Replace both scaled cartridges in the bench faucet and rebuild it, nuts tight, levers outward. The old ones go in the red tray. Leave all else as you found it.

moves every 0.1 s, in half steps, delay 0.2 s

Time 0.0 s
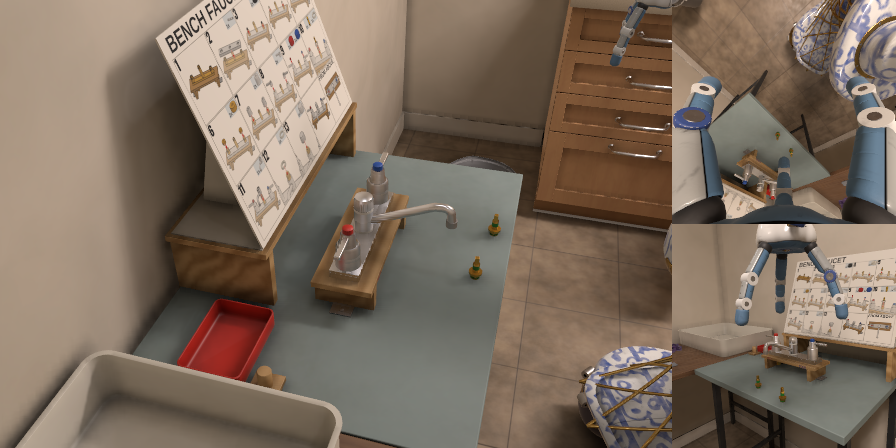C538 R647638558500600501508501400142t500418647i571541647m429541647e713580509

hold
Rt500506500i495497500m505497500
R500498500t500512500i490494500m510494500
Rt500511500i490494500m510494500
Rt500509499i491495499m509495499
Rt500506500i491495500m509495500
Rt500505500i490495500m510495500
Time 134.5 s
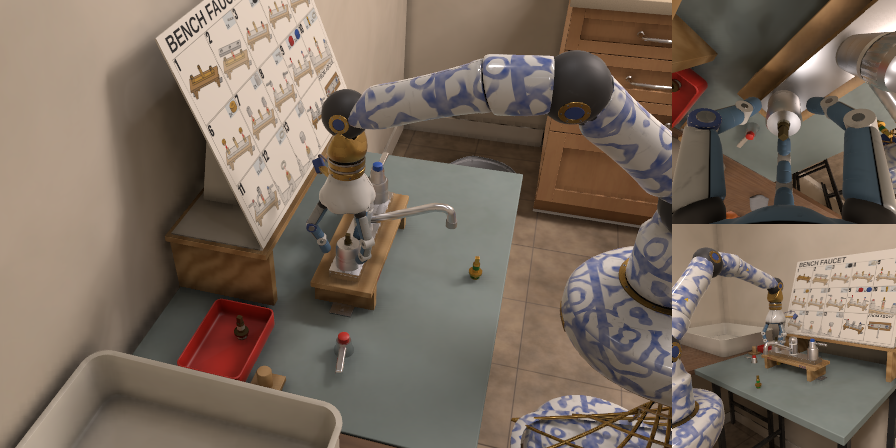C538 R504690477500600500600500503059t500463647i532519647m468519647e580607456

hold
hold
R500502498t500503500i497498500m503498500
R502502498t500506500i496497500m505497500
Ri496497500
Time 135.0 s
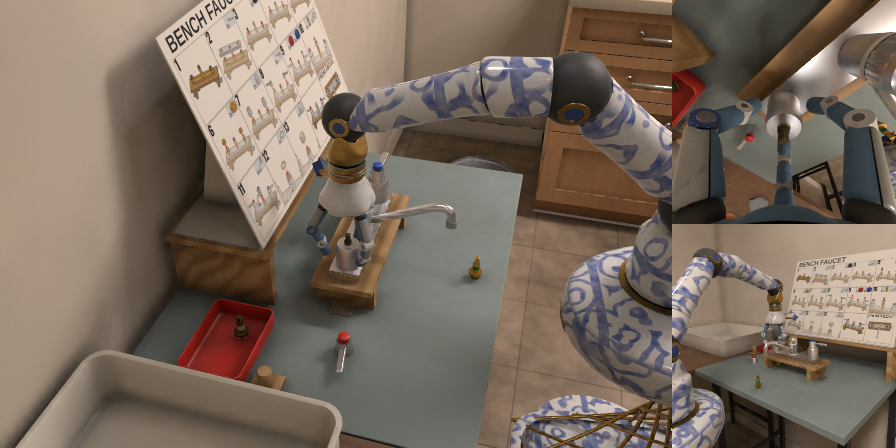C538 R504691477500600500600500503058t500463647i532519647m468519647e580607456

Rt500506500i495497500m505497500
R500500500t500506500i495498500m505497500
Rt500506500i495498500m505497500
Rt500501500i495498500m505497500
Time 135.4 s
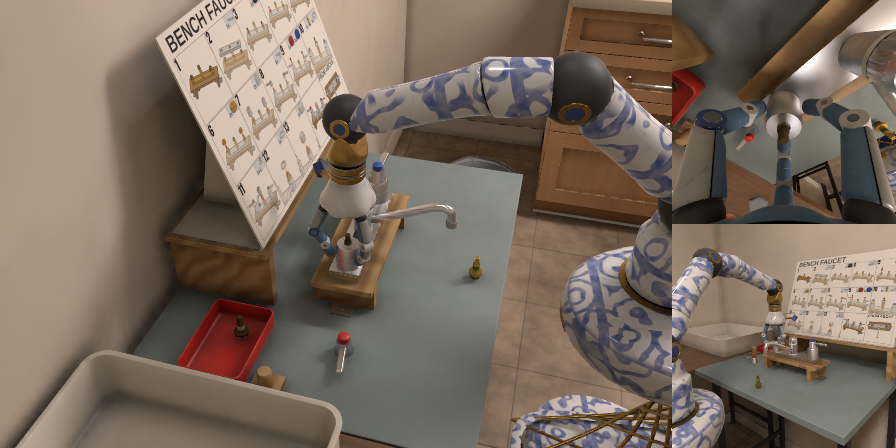C538 R505691477500600500600500503046t500470647i527515647m473515647e580607456

Rt500504498i496498498m504497498
Rt500509497i490494496m510494496
R500496500t500514495i484491493m516491492
R500470500t500515495i483490493m517490492
R500440500
R500418500
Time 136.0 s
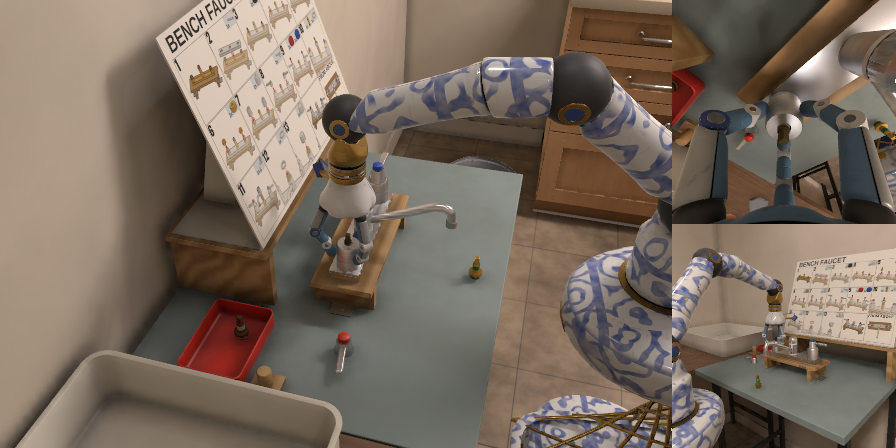C538 R505691476500600500600500503040t500472647i525514646m476514647e580607456

R500410500
R504426500
R512452495
R530490483
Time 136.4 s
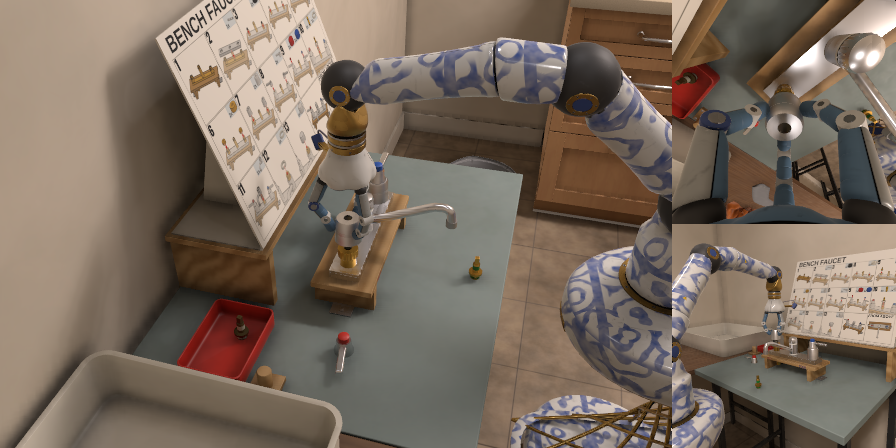C538 R505675476500600500600500503039t500473647i525514646m476514646e583604457

R551520471
R565544463
R567560463
R565570463
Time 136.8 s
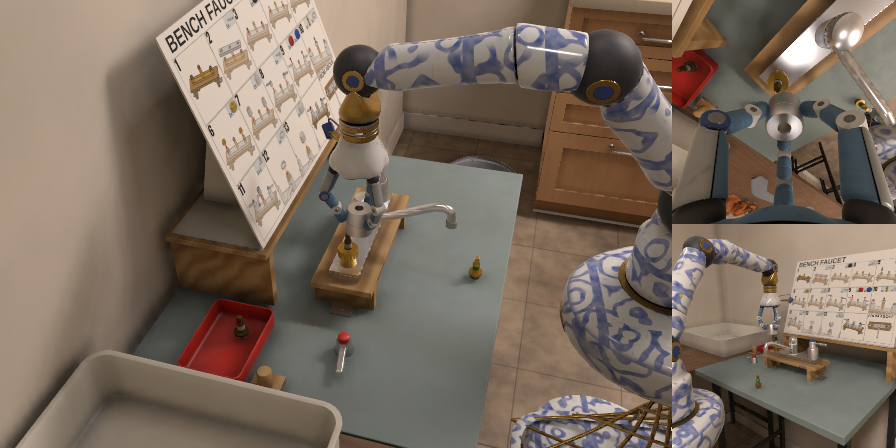C538 R511671473500600500600500503039t500473647i525514646m476514646e590599455

R561576465
R555582470
R548584475
R536584480
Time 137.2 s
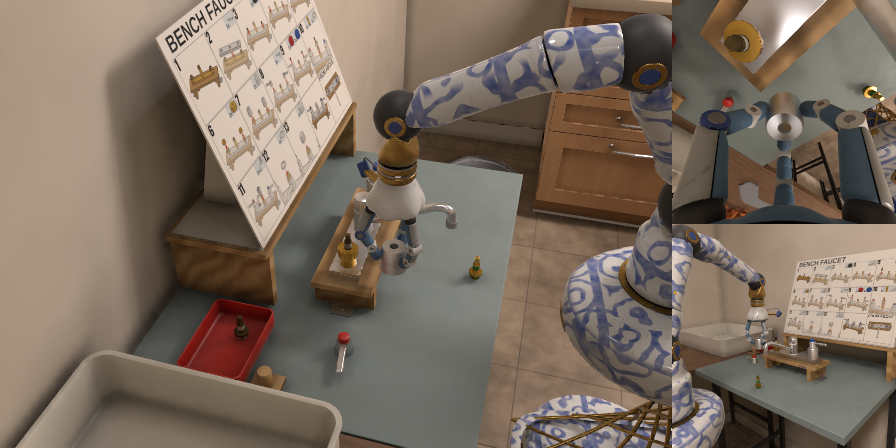C538 R525686465499600500600501503039t500473647i525514646m476514646e599593451

R525578487
R513560493
R506540497
R502520500
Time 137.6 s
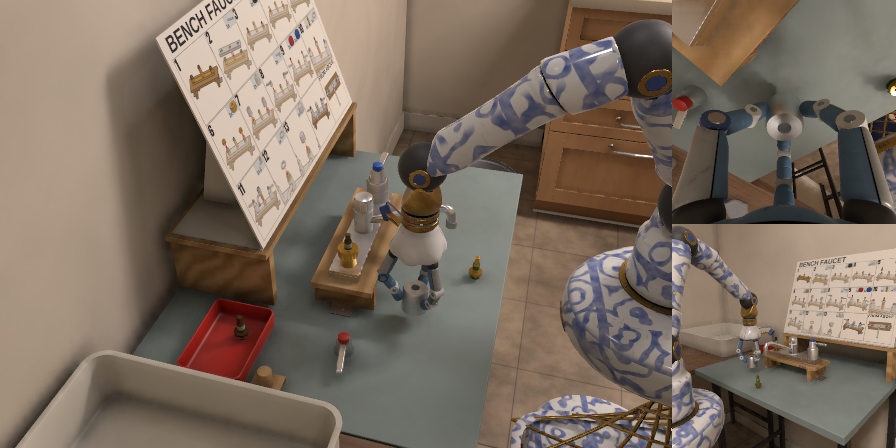C538 R533705460500600500600500504039t500473647i525514646m476514646e597595448

Ri484489493
hold
hold
hold
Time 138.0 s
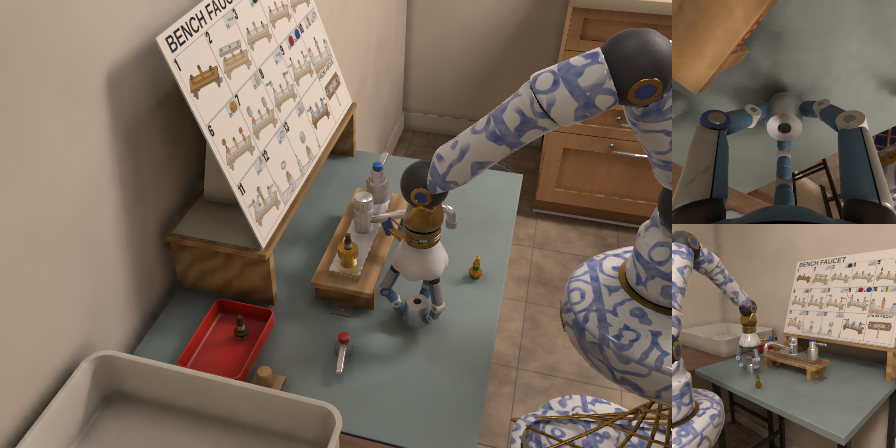C538 R533710460500600500600500504039t500473647i525514646m476514646e595596448

R500500500t500507498i492495497m508495497
Rt500501500i499500500m501500500
Rt500499500i501500500m499500500
Rt500498500i501501500m499501500
Rt500498500i502501500m498501500
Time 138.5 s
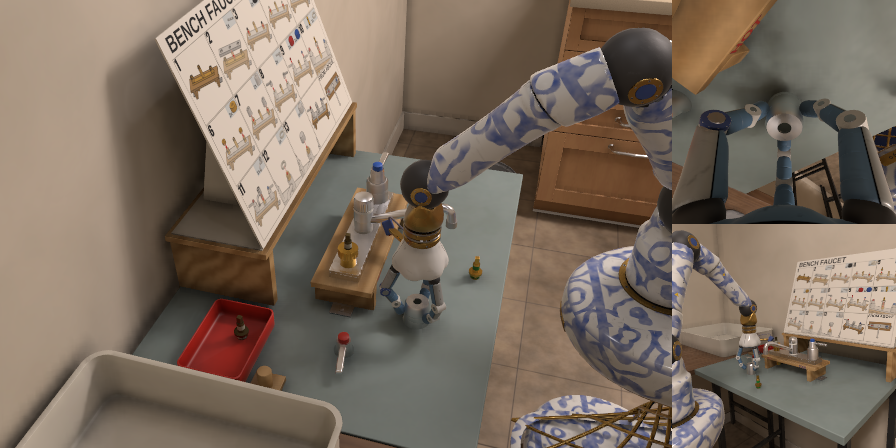C538 R533710460500600500600500504040t500472647i525515647m476514647e595596448

Rt500497500i502501500m498501500
R500498500t500495500i504502500m496502500
R500492500i503501500
R498466500500502500500i502501500
R496440502500504500500
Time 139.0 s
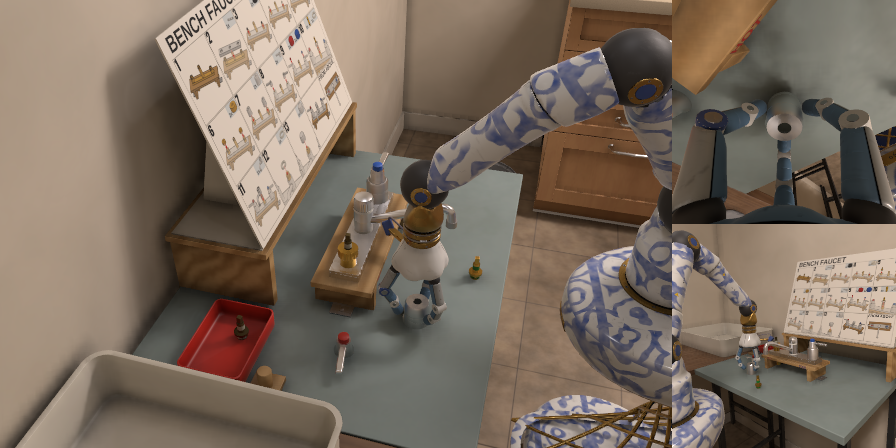C538 R533710460500600500600500504048t500468647i528516647m473516647e595596448

R485418508500506500500
R471408515500508498500
R458408522500508498500
R447414532500508500500
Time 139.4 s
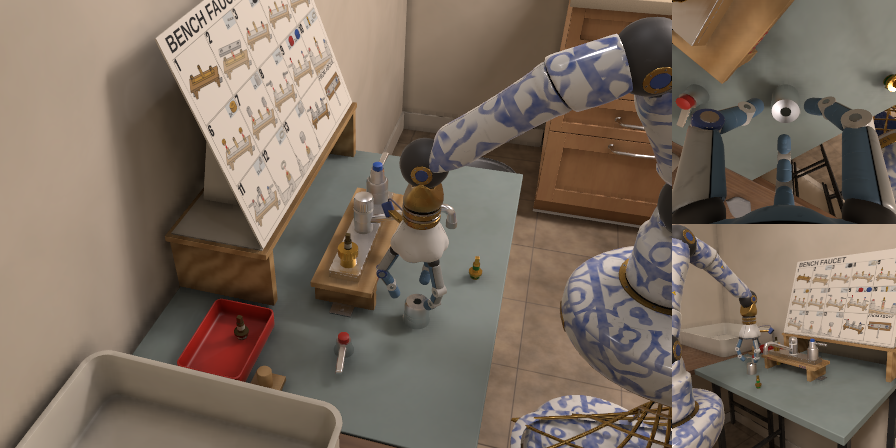C538 R532699461499600500600501501053t500465647i530517647m471517647e600593449

R433426537500510500500
R426442542500510500500
R424470542500508500500
R430500542500508500500
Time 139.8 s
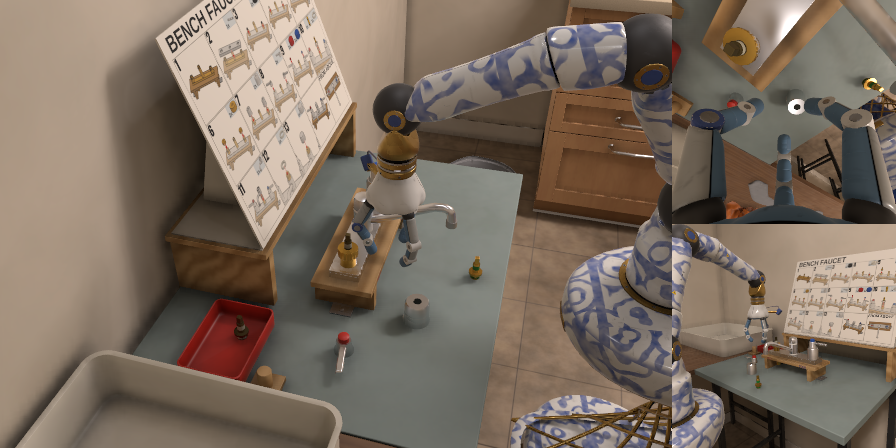C538 R521680467500600500600500494053t500465647i530517647m471517647e597594451

R445540532500510500500
R464566522500510500500
R483568510500508502500
R494554503500506502500
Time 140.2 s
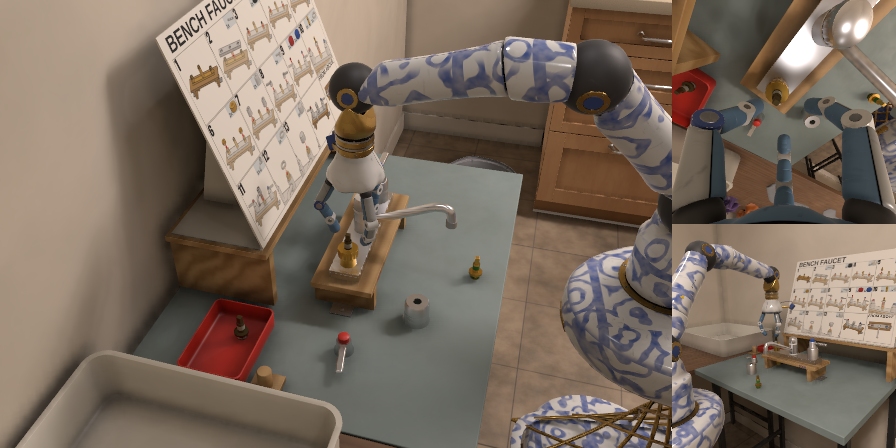C538 R507679475501600500599499487053t500465647i530517647m471517647e584604455

R500530500
hold
hold
hold
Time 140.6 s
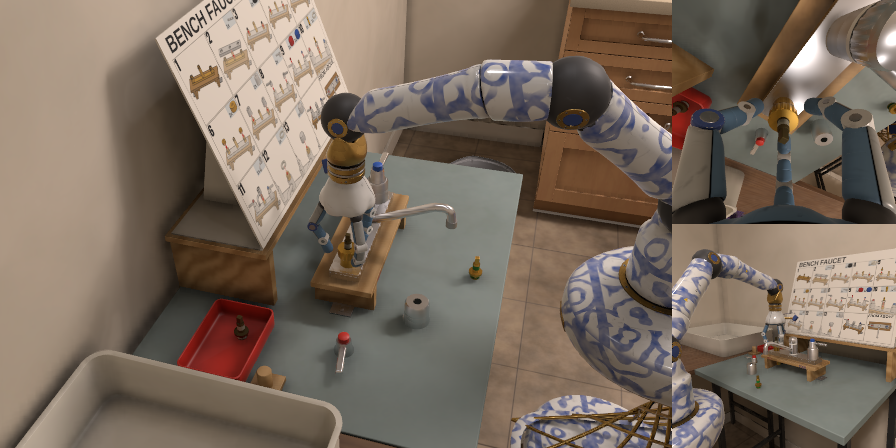C538 R504691477501600500599500483053t500465647i530517647m471517647e580608454

hold
R500502500t500506500i495497500m505497500
R500504500
Rt500506500m505497500
Rt500506500i495497500m505497500
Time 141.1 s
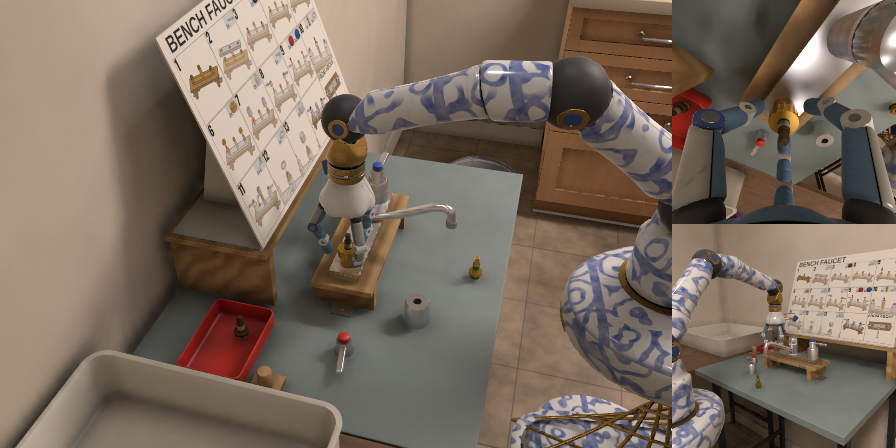C538 R504691477500600500599500483048t500468647i528516647m472516647e580608454

Rt500506500i495497500m505497500
Rt500506500i495497500m505497500
Rt500506500i495497500m505497500
Rt500502499i499499499m502499499
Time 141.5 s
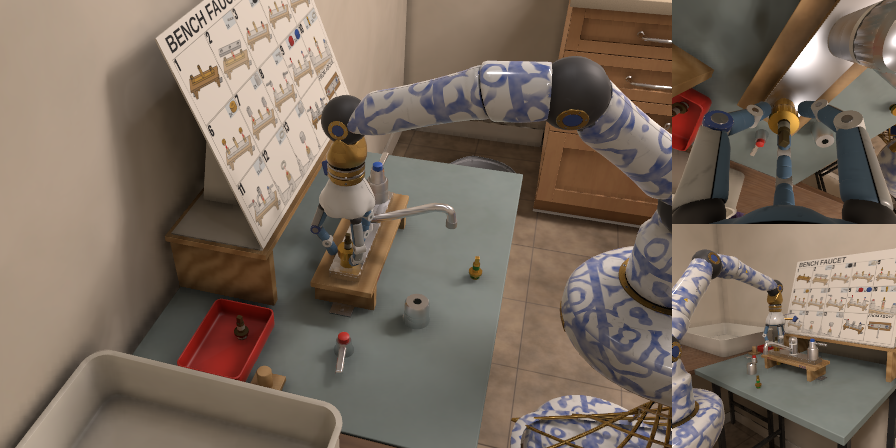C538 R504691477500600500599500483035t500475647i523513647m478513647e580608454

Rt500510495i489494494m512493494
R502500500500494500500t500519491i478488488m522487487
R502500500500456500500t500525487i472484482m529483481
R500498500498414502500t500524488i473484483m528484482
R500496500498394502500i474484484m527485483
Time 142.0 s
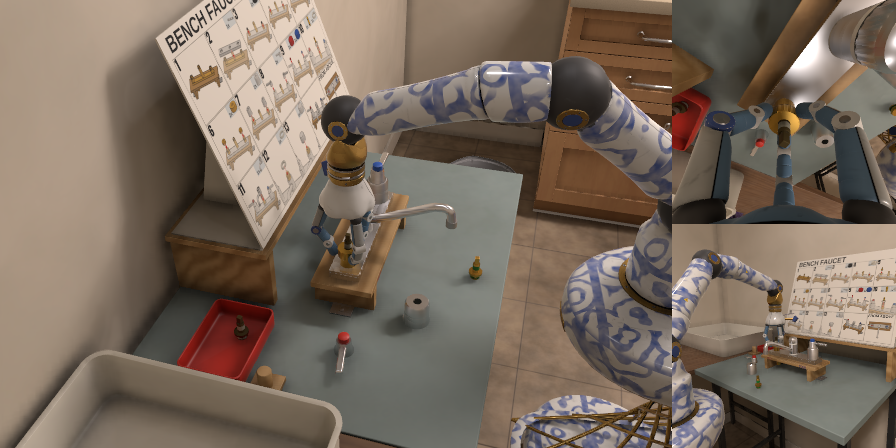C538 R504692477500600500599500485030t500477647i520512646m480512646e580608454

R500496500500390502500m527484483
R502496500500390502500
R502496500498392502500
R500496500498392502500
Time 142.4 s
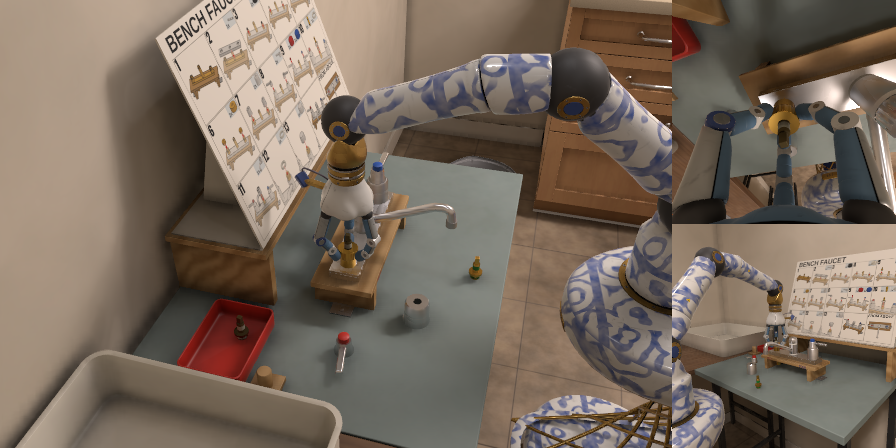C538 R504692477500600500584500554029t500477646i519512646m480512646e580607459

R500496500500390502500
R502496500500392502500
R502496500498392502500
R500496500498392500500
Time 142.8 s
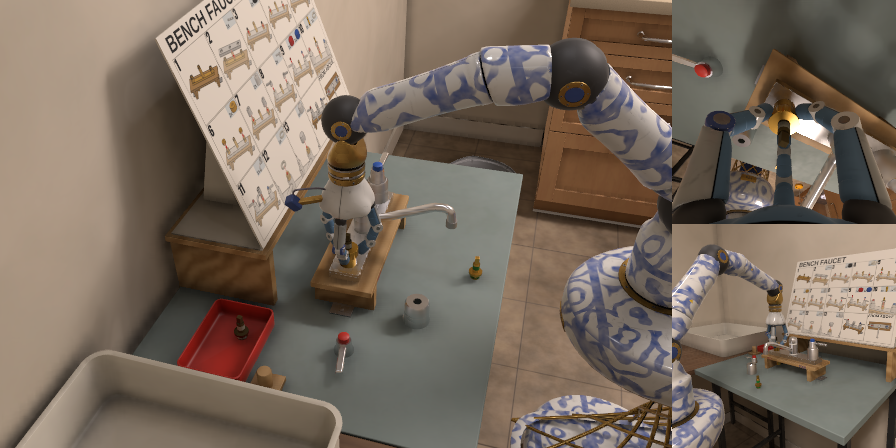C538 R504692477500600500519500598029t500477646i519512646m480511646e581606464

R500496500500392500500
R502496500498390502500
R502496500498390502500
R500494500498390502500i475482484
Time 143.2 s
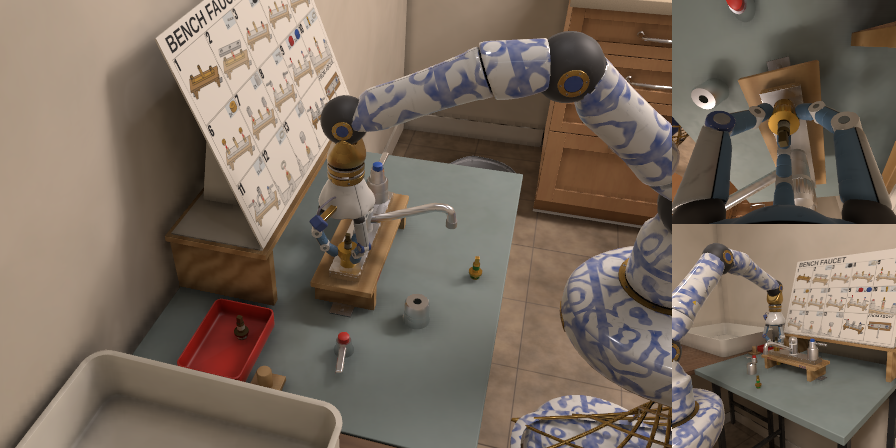C538 R504692477500600501441500581029t500477646i519512646m480511646e581605468

R500494500498392502500
R502496500500392502500
R502494500500392502500
R500494500498392500500
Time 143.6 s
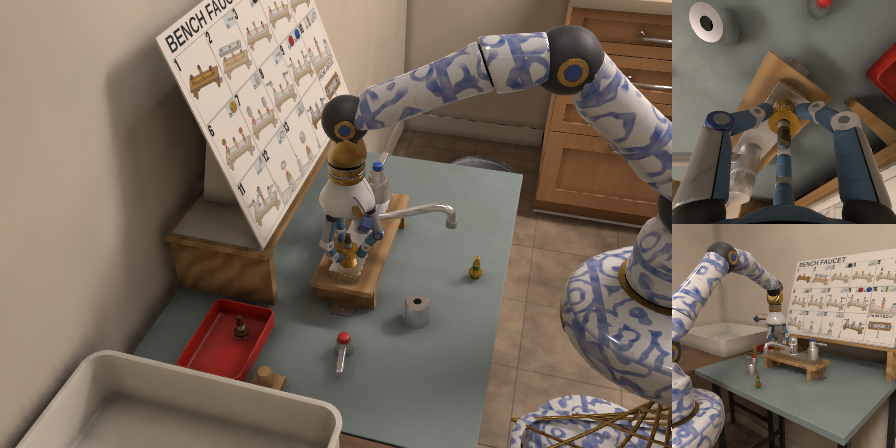C538 R504692477500600500401500512029t500477646i520511646m480511646e582605473

R500494500498390500500
R502494500500390502500
R502494500500392502500
R502494500498392502500
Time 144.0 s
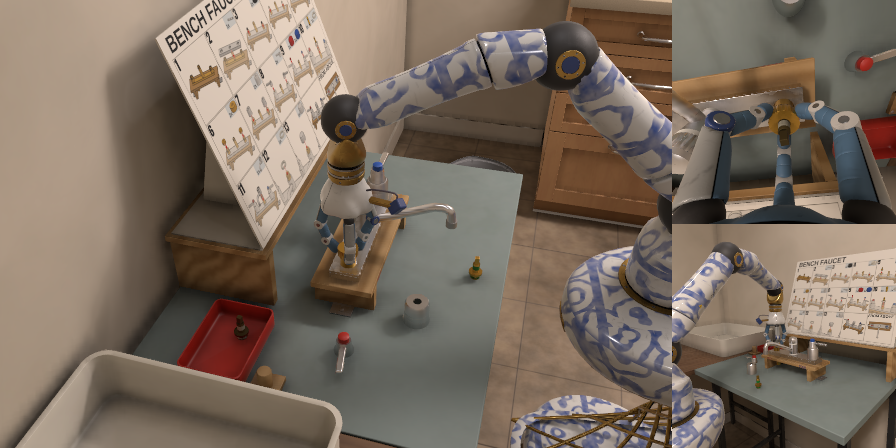C538 R504692477500600500423500436029t500477646i520511646m481512646e582606478

R502494500498392502500
R502494500500392502500
R502494500500392502500
R502494500500390502500
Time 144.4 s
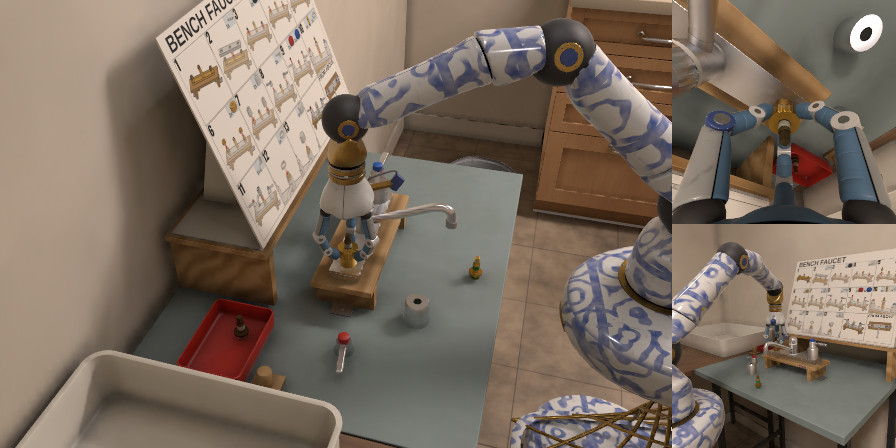C538 R504692477500600500494500400029t500477646i520511646m481512646e583607483

R502494500498390502500
R502492502498392502500e499512530
R502492502500392502500e499514530
R502492500500392502500e499512524
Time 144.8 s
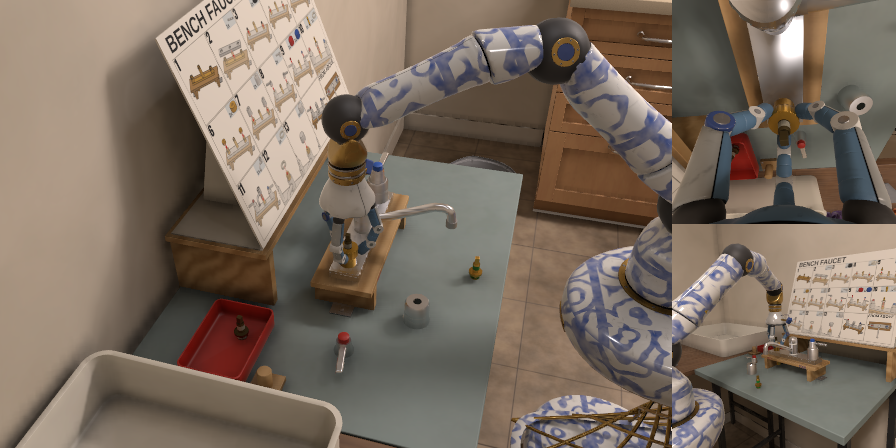C538 R504692477500600500569500428029t500477647i520511646m480511646e583608488

R502492500500398502500
R502492500500436500500
R502492502500478500500
hold
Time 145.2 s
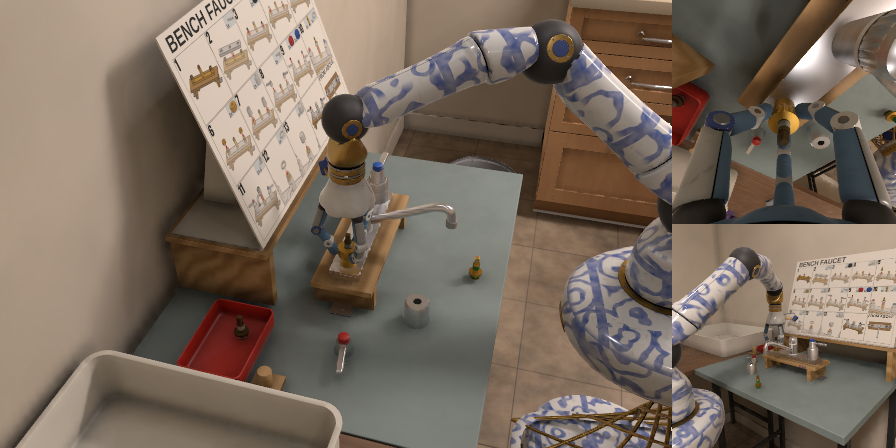C538 R504692477500600500600500499029t500477647i520511646m480511646e582611494

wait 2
Rt500512495i487491493m515491493
R500490500t500499500i499500500m501500500
Ri501500500m499500500
Rt500499500i501501500m499501500
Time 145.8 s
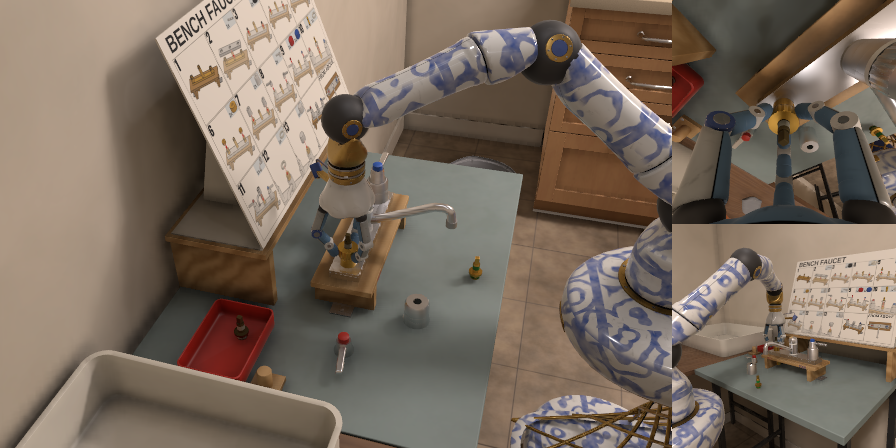C538 R504692477500600500600500509030t500477647i520511646m480511646e582612494

Rt500498499i501500499m499500499
R502500500500506500500t500498499i502501499m498501499
R502502500500544500500t500496500i504502500m496502499
R500502500500586498500
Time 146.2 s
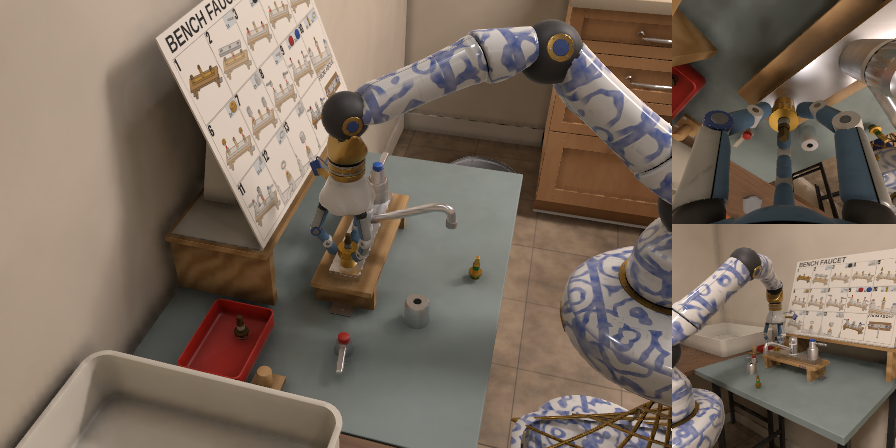C538 R504691477500600500600500509035t500475647i522513647m478513647e582611494

R500502500500606498500m498501500
R500502500500610498500t500499500
R502500500500608498500
R500500498500608498500
